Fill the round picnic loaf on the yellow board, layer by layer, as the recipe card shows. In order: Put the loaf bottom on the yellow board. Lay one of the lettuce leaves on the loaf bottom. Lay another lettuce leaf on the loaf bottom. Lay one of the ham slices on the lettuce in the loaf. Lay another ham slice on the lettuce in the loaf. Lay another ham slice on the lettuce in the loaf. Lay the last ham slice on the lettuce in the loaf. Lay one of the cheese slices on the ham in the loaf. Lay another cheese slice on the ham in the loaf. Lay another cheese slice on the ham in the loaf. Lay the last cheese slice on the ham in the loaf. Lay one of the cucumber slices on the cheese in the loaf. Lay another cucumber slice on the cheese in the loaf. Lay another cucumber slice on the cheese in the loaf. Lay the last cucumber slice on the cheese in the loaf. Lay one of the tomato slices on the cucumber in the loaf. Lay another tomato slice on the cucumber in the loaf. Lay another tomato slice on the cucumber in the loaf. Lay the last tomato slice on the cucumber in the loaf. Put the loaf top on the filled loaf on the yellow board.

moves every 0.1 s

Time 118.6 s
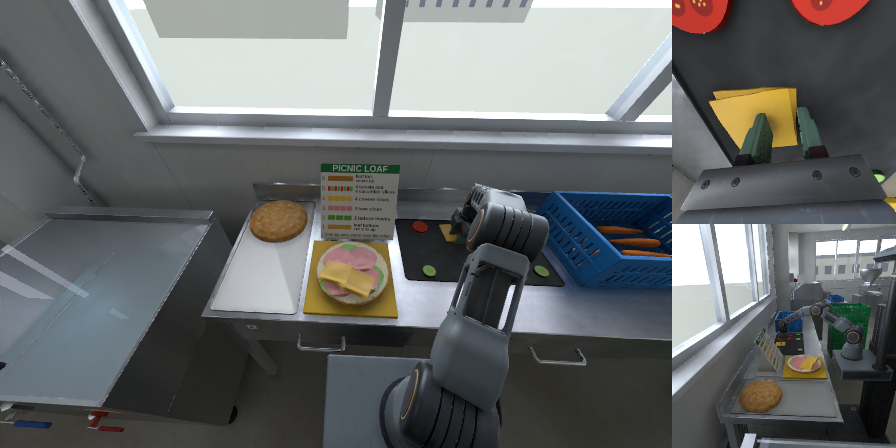C546 R612663387500600502508502400033e575579317

R500504505499500500480
R500503507
R500503506499500500490
R500504504499500500492
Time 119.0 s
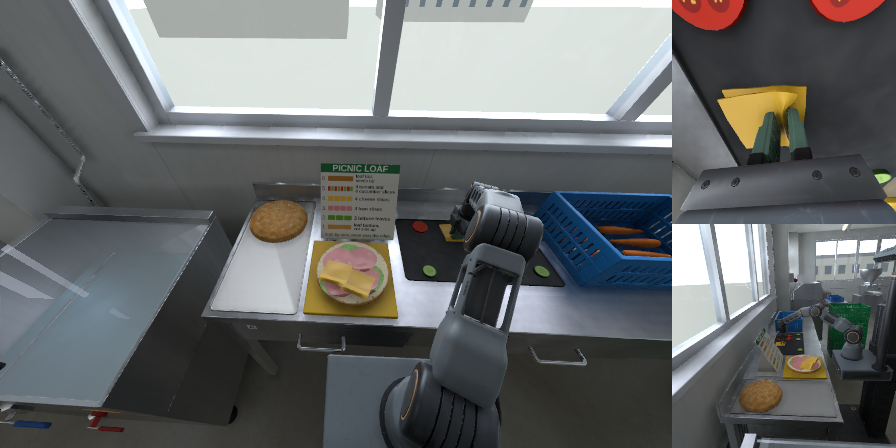C546 R612663389500600502508502400013e576581318

R499504503499500500494
R500503503
R500503501500500500496
hold
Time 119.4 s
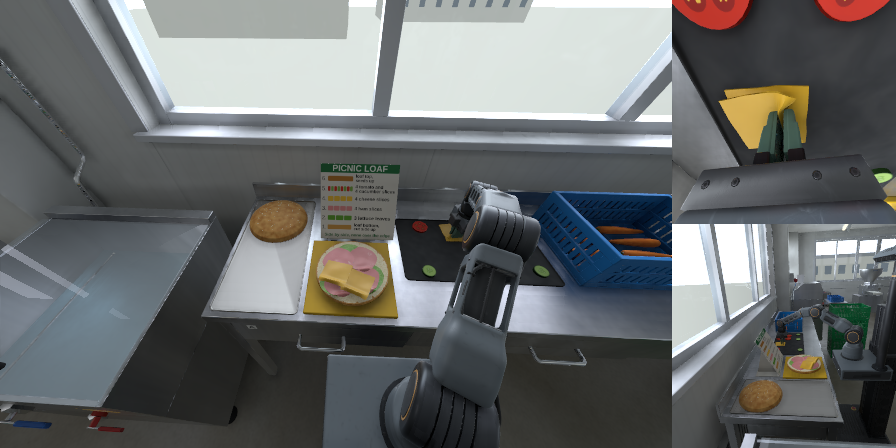C546 R612663390500600502508502400005e576582319

hold
hold
hold
R497491499500500500507
R493480498
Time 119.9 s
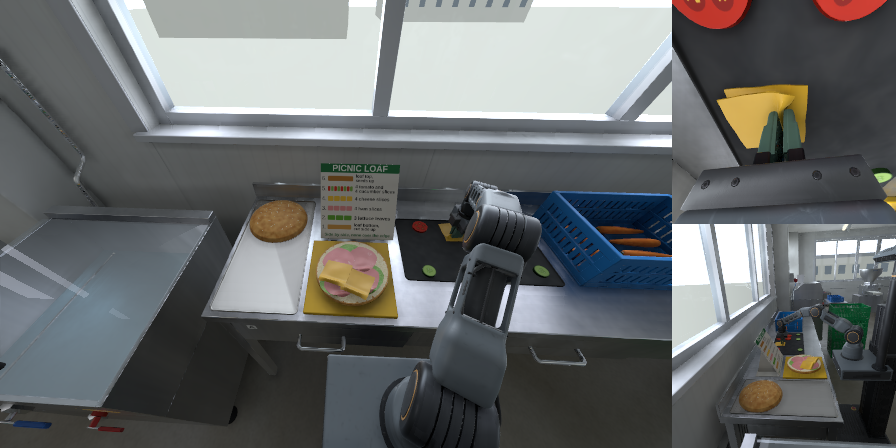C546 R611663390500600502508502400004e575580318

R486466496499501500500
R478458493499502500500
R466461489500505500500
R454471486500509501500
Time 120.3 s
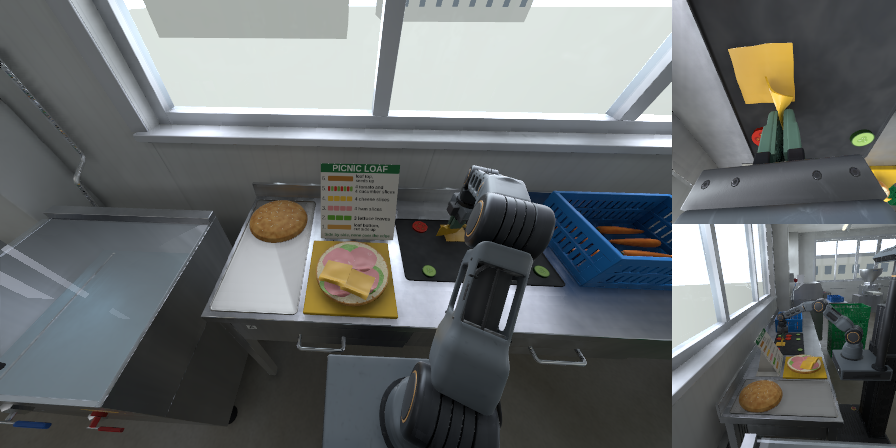C546 R601646386500600502505502400004e568568312

R445481484500511501500
R440488483499512501500
R439492483499513501500
R439492483500514501500
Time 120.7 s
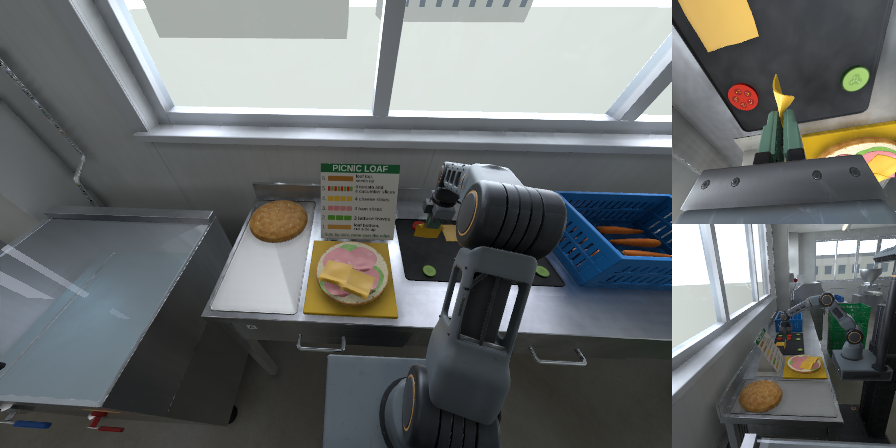C546 R576640379500600502487502401004e556556303

R439492482500513500500
R439492482500513500500
R439493483500513501500
R439493482500513501500
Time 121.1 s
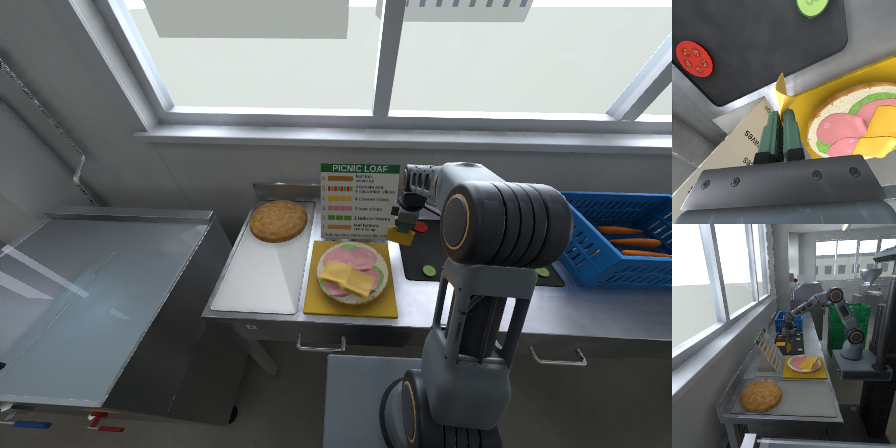C546 R550636371501600502467502406004e545549294

R445497478500511501500
R451503473499508501500
R464512468499505501500
R476520466
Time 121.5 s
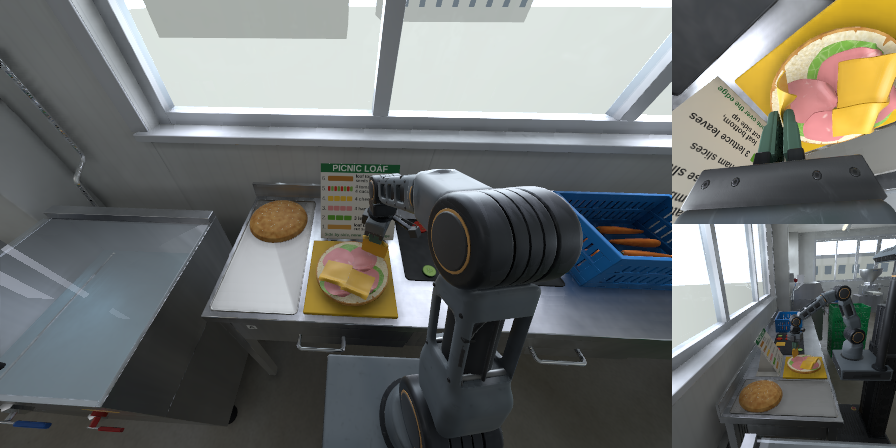C546 R529638359501600502456502410004e539545286

R483524468
R485525471
R488521477
R492515484
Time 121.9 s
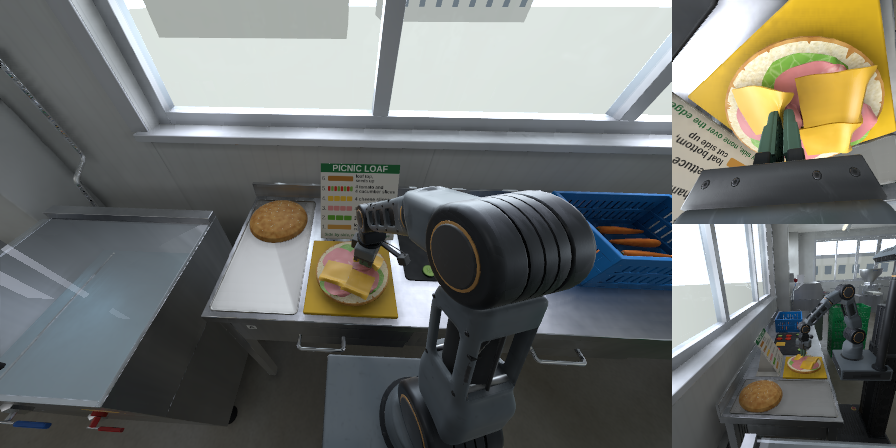C546 R522648346501600501455502411004e537544282

R496508491
hold
hold
hold
R500500501500500500529
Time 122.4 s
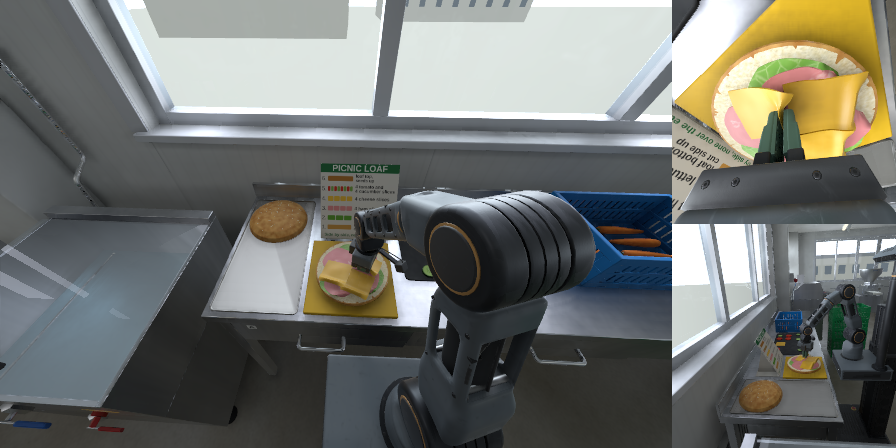C546 R521650344500600501455501411004e537544282

hold
R500500500
hold
hold
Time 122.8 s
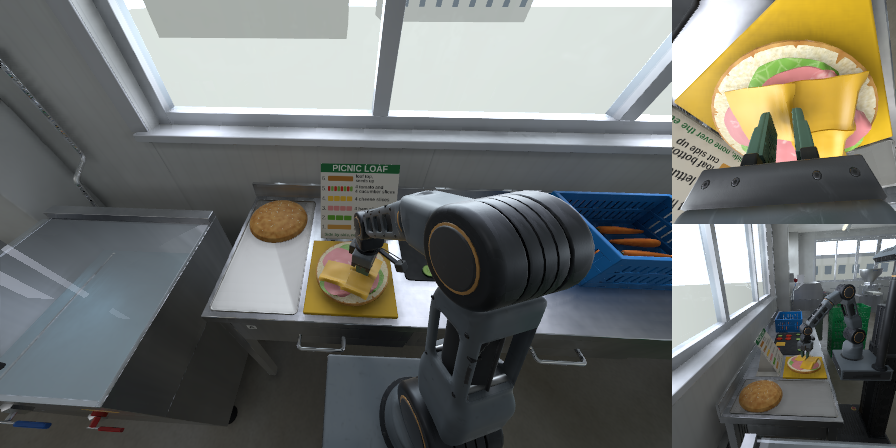C546 R521650344500600501455501411027e537544282

hold
hold
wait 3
R508493503
R518486508500499500500
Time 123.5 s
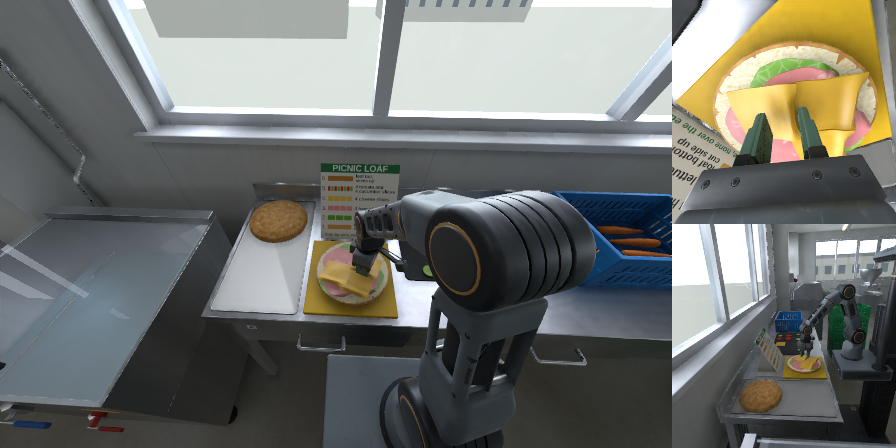C546 R523649345500600501455501411033e538544281

R534487514500496500500
R547493520500494500500
R554497523500493500500
R557499524500493499500
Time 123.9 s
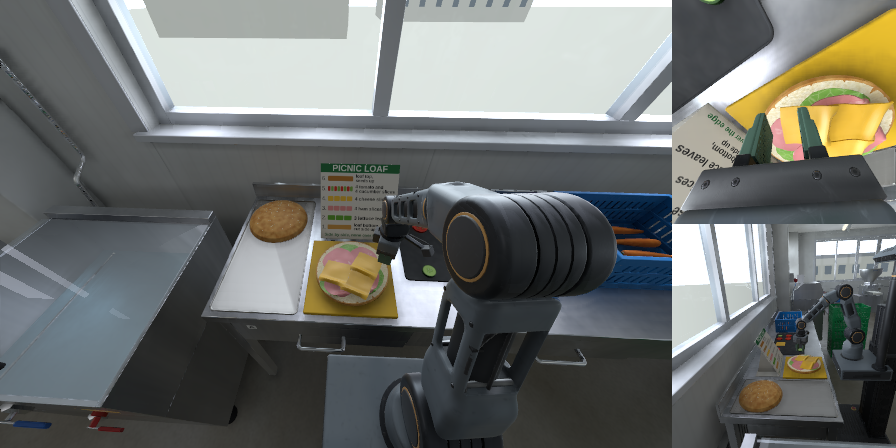C546 R541645353500600501463501407033e543544284

R558500525500493499500
R558501525500492499500
R558500524500492499500
R558500524501493499500
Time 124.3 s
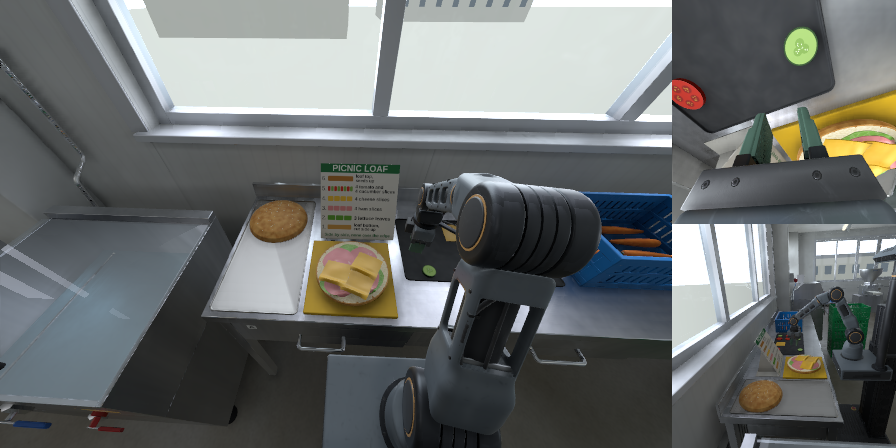C546 R566645364500600501473501404033e551549293

R557501525501493499500
R558501525500492500500
R557500525500492500500
R557500525500493499500
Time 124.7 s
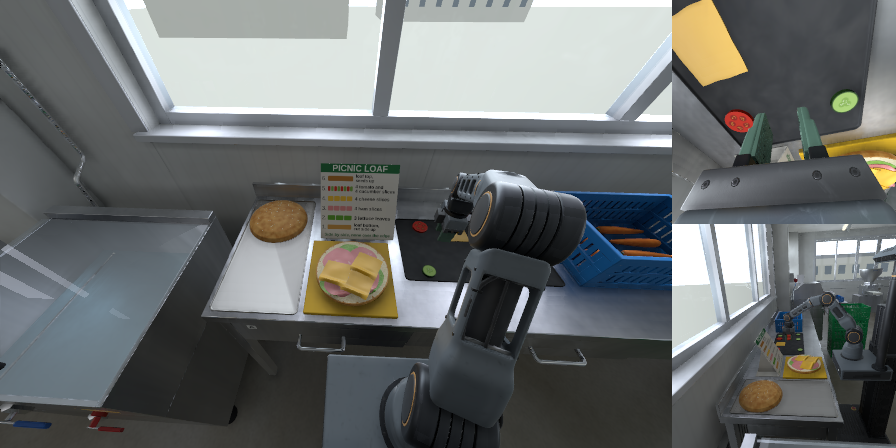C546 R591645375499600502485501401033e562558303

R555501523500493499500
R551501521501493499500
R539501517501495499500
R525500511500497499500
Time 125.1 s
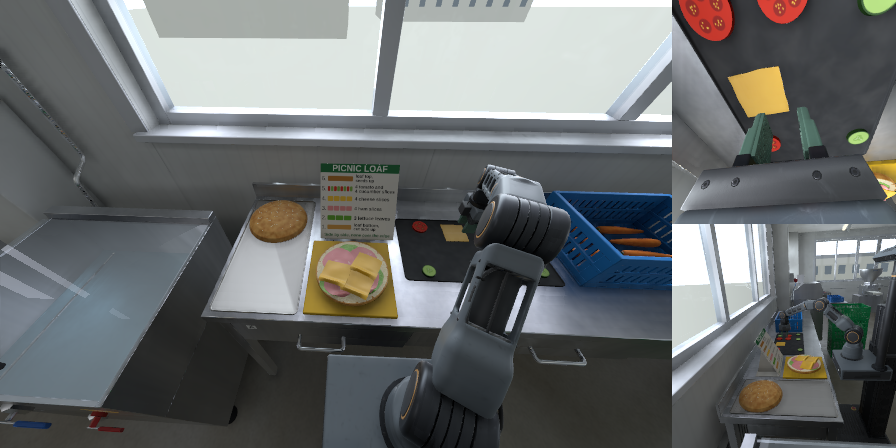C546 R612645384499600502494502400033e573570312

R512500506
hold
hold
hold
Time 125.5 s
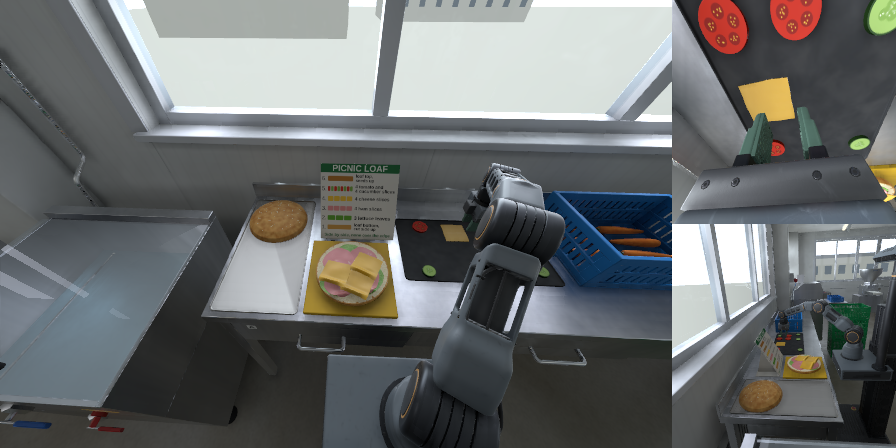C546 R615645385500600502495502400033e575573313

R498507501500499500500
R495519502
R493528502
R494532502
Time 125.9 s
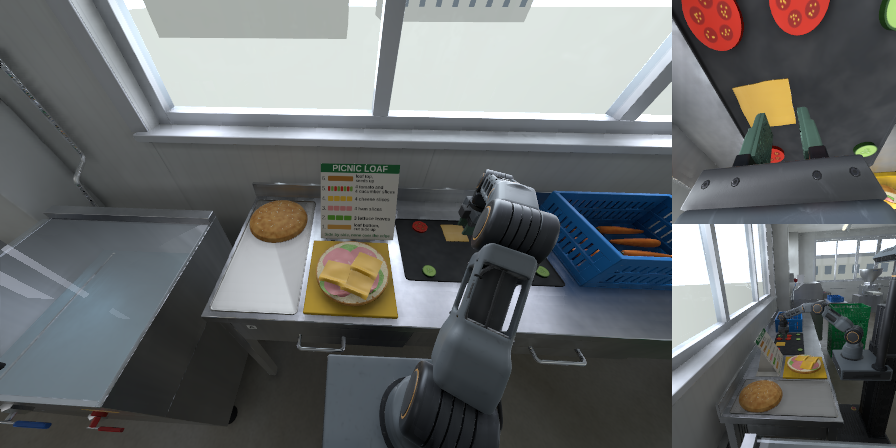C546 R614652386500600502496502400033e575575314

R496531501
R498527500
R499520500
R500510500
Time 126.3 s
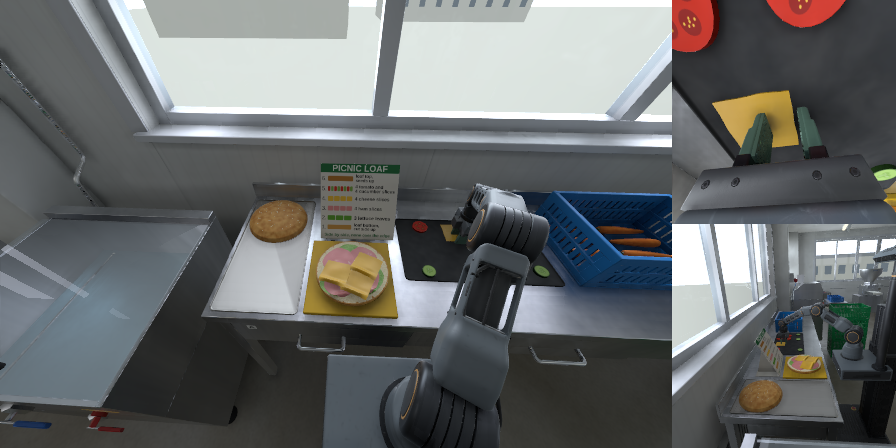C546 R612663386500600502496502400033e576579317

R500506500
R500505500
hold
hold
R500505501499499500490
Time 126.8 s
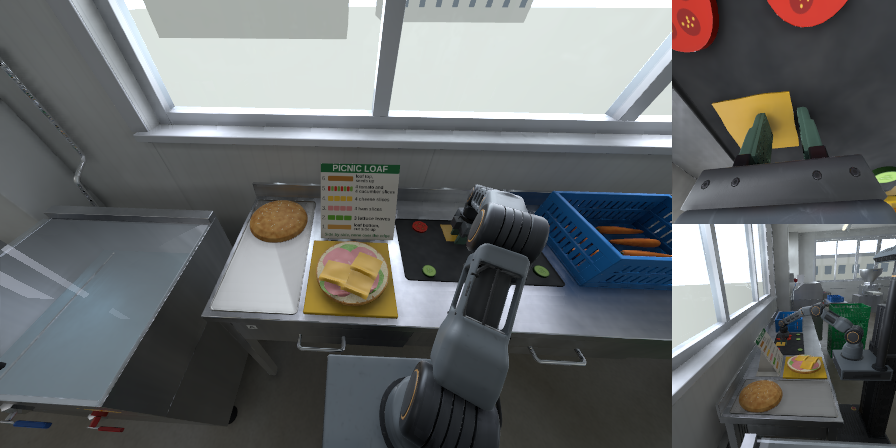C546 R613663386500600503496503400033e576579317

R500504504
R500504506499500500480
R500503507
R500503506500500500474
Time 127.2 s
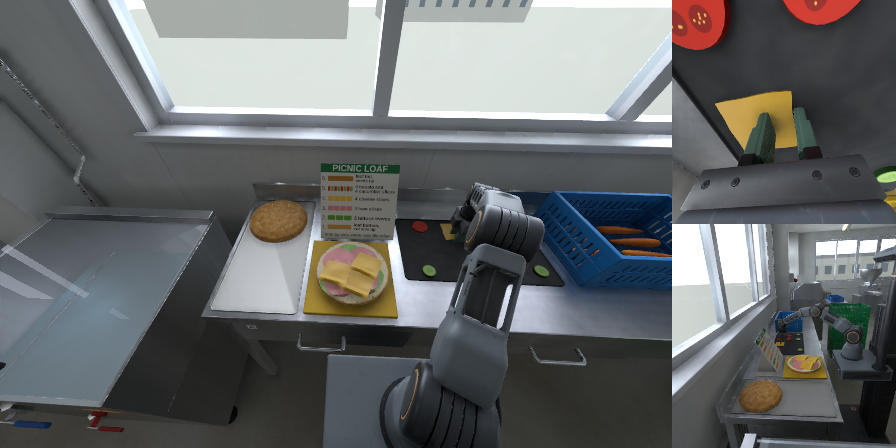C546 R613663389500600503497503400021e576581318

R500503506
R500504503
R500504501499500500496
hold
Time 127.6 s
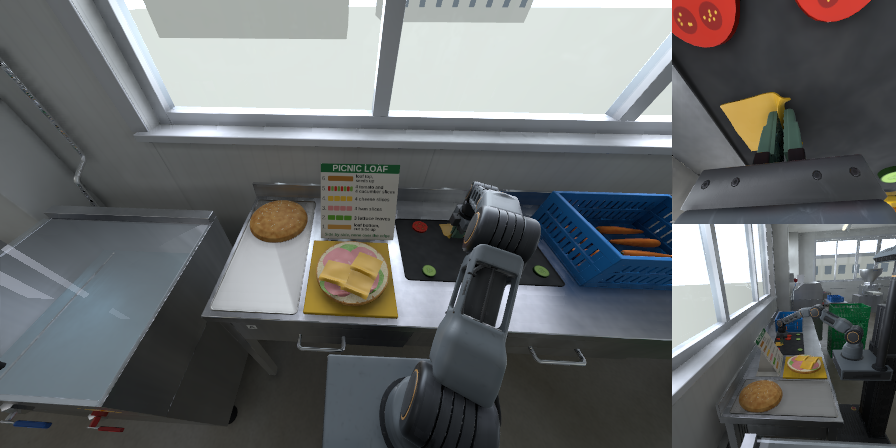C546 R613663390500600503497503400005e576582319

hold
R497492499
R492481498
R484467496500501500508
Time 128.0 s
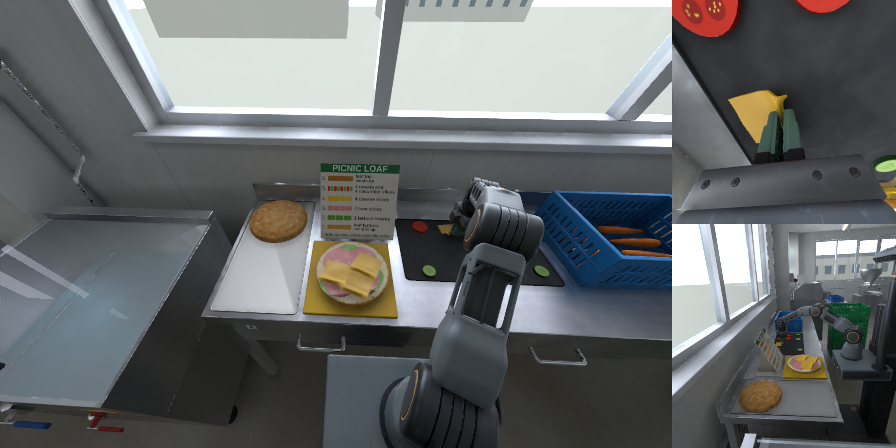C546 R610658389500600502497502400004e575579318

R476459493
R463462490500503500500
R451471488499505501500
R443481487499507501500
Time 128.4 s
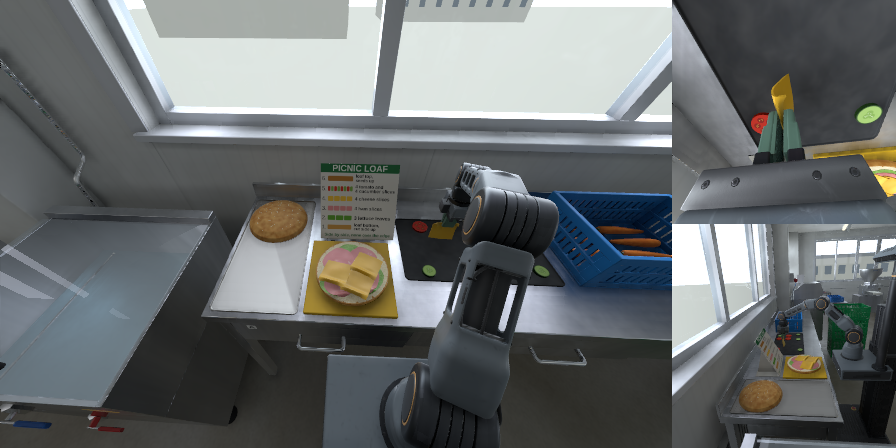C546 R592643385500600502491502400005e565565311

R440489486500508501500
R439493487500508500500
R438493488500508500500
R438493489499508501500
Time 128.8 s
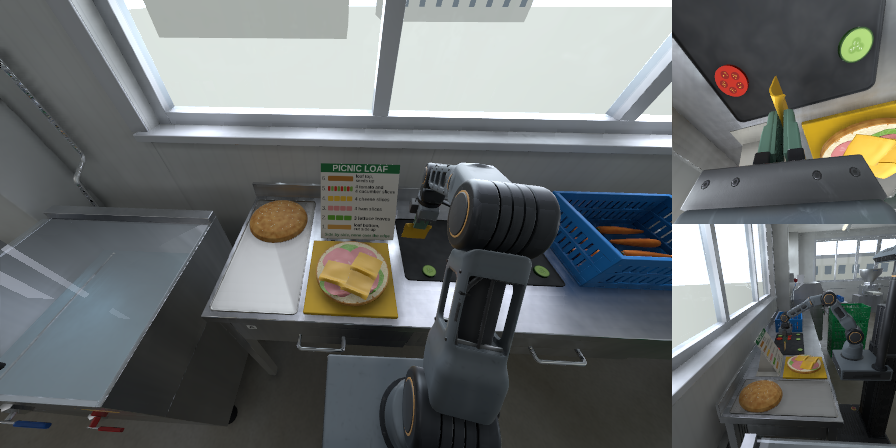C546 R569640379501600503480503402005e553555303

R438493489500509501500
R438494490500509501500
R438493491500509501500
R437492493500509501500
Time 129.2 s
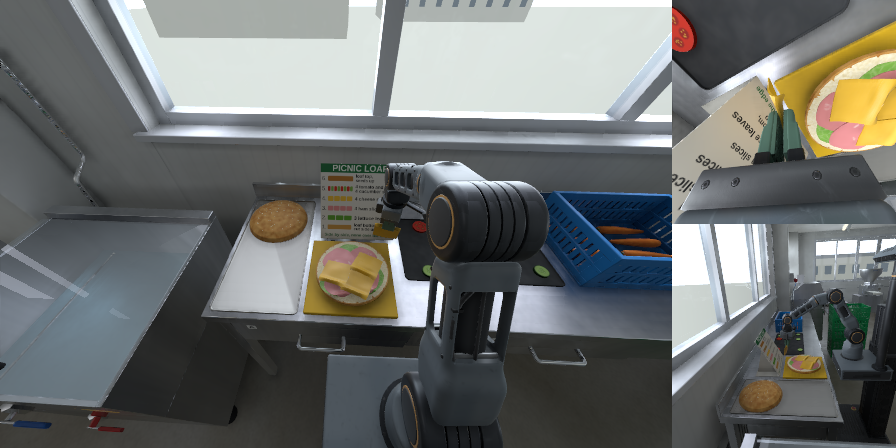C546 R539636374501600502466503406005e543550297

R438493493500509501500
R442497490499508501500
R449503485499506501500
R462512476500504500500
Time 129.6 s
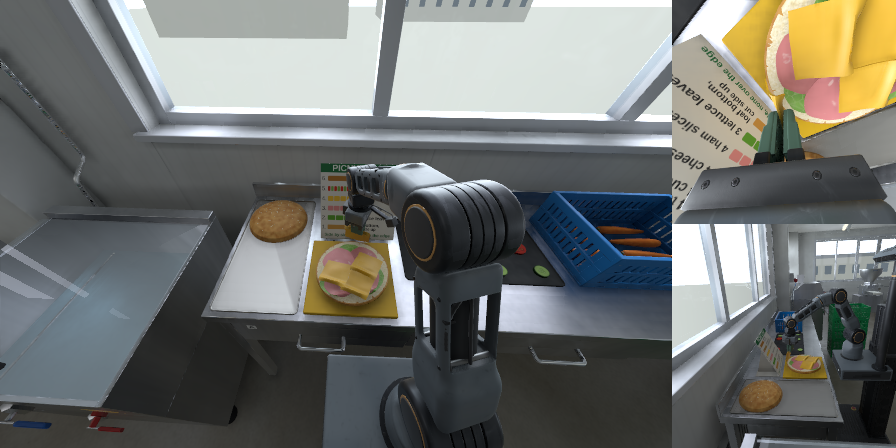C546 R515636368501600502456502410004e535550294

R475519469
R482523468
R485525471
R488521478
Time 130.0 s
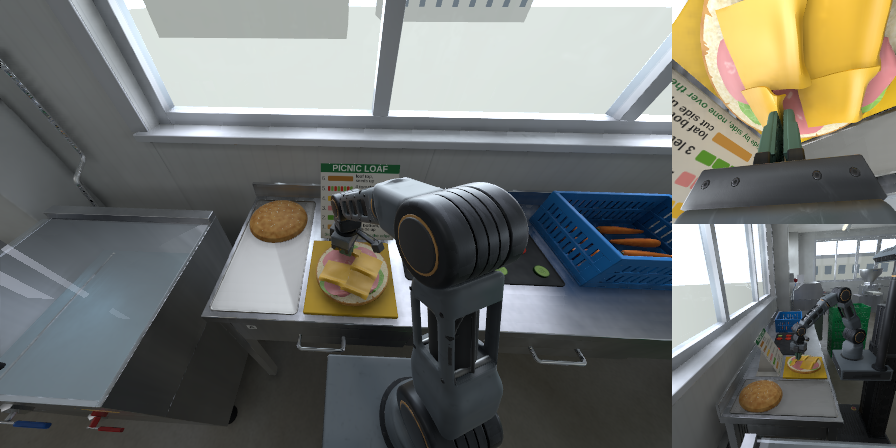C546 R507647355501600502455502411005e532548289

R492515484
R496508491500500501500
hold
hold
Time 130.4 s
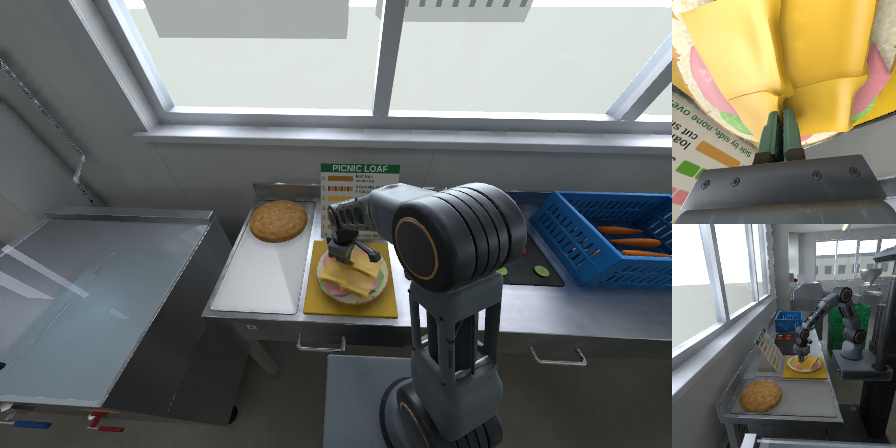C546 R506650352500600502455502411005e531547289

hold
R500500500500500500529
hold
hold
hold
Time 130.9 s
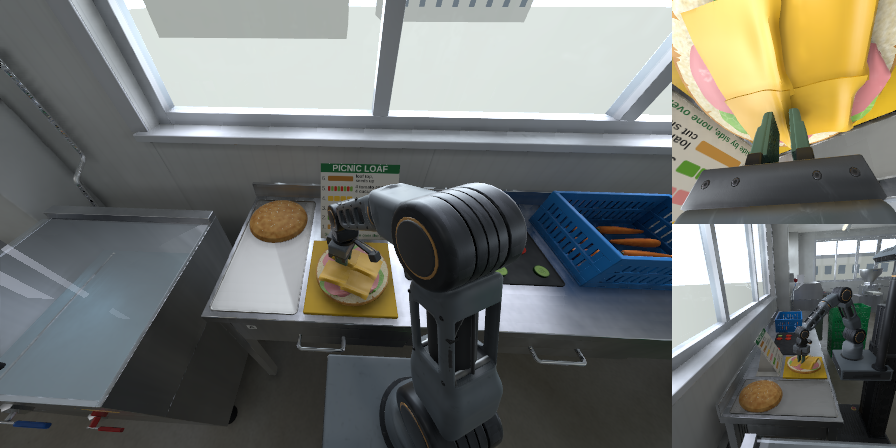C546 R506650352500600502455502411020e531547289

hold
hold
hold
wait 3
R508493500500502500521
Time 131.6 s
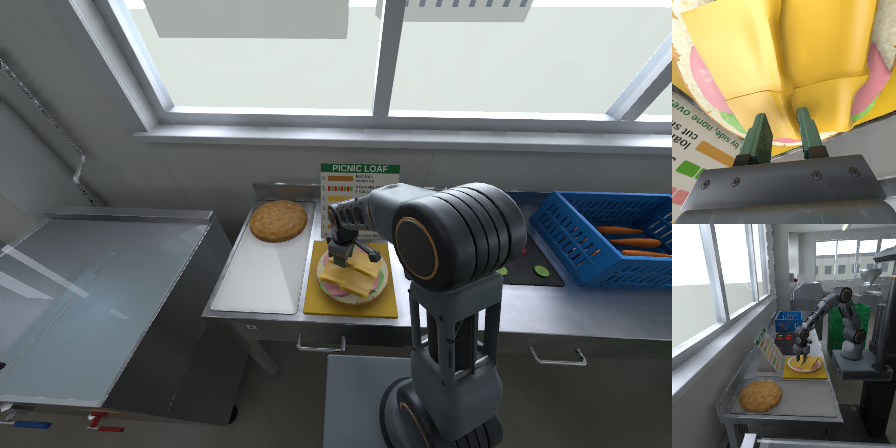C546 R506650352500600502455502411034e531547289

R519486499500505500500
R533487497500511500500
R546494496499519500500
R555498497499525501500
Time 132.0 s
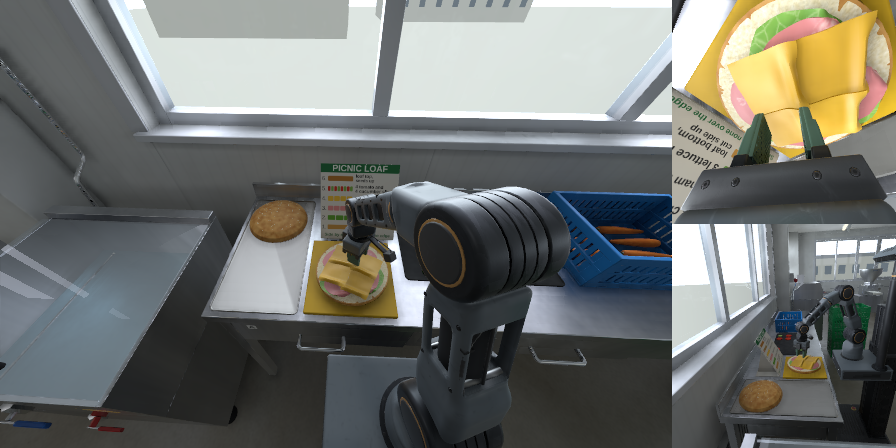C546 R519645351501600502440502420041e536545284

R561500496500528501500
R562501495500529500500
R562501495499529500500
R563501496499529500500
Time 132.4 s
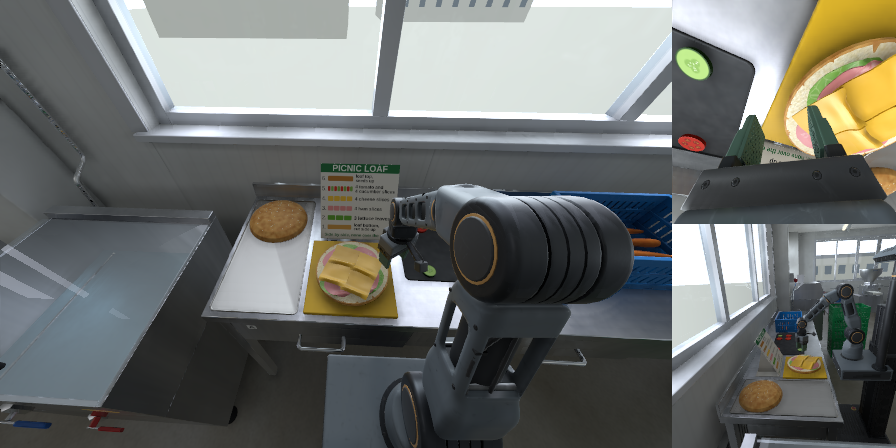C546 R546645349499600501412500452055e544544281

R562501496500528500500
R556501496500526499500
R549501496499523499500
R535501497499516500500
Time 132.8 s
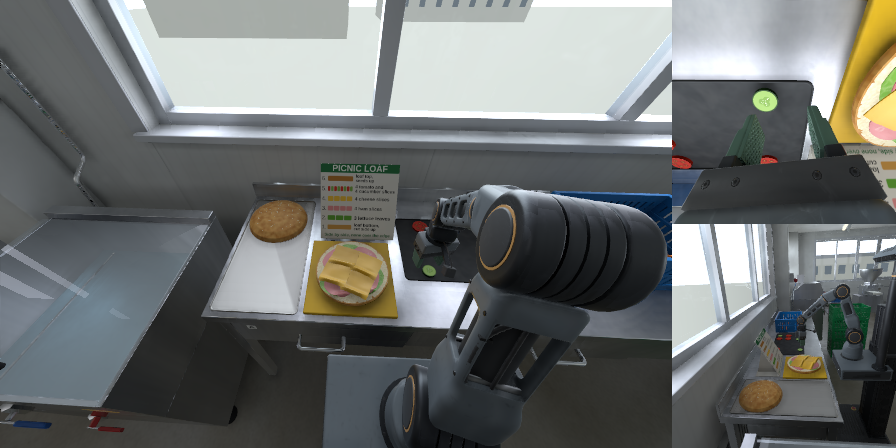C546 R570645347499600500401499489055e551544283

R523501499500510500500
R511501500500505499500
R503500500500502499500
hold
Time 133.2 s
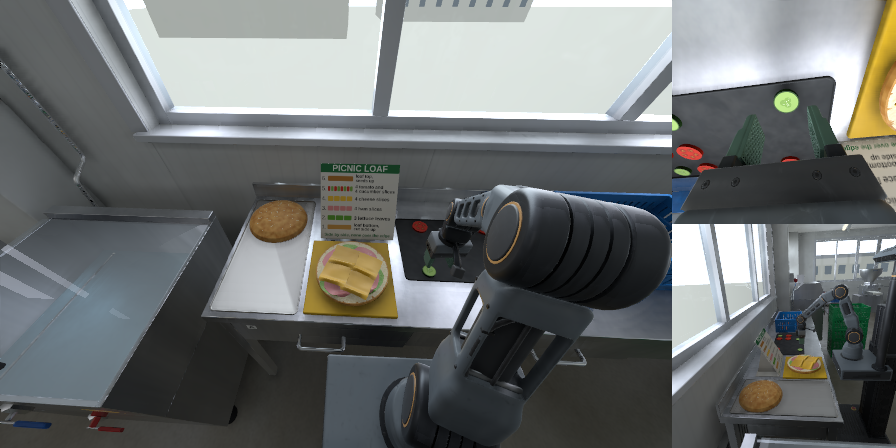C546 R576646347499600500400499499055e553545283

R500500500
R500502501
R499513504
R499524507
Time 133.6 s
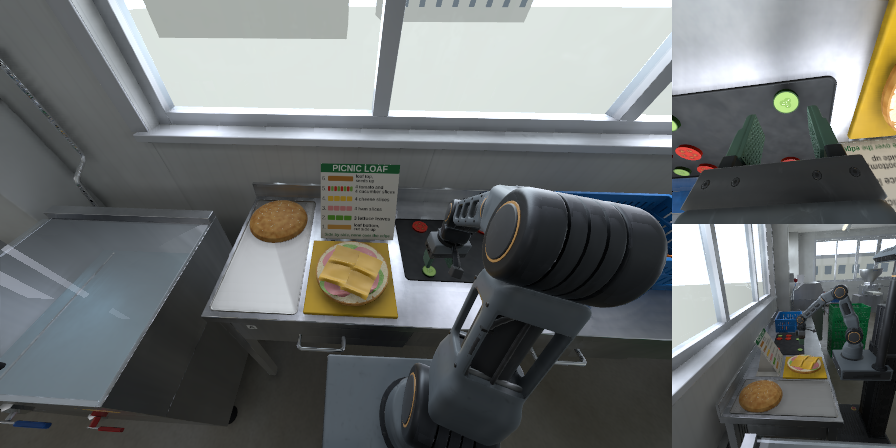C546 R576648348499600500400499499055e553546285

R499530508
R499531506
R499527504
R500521502
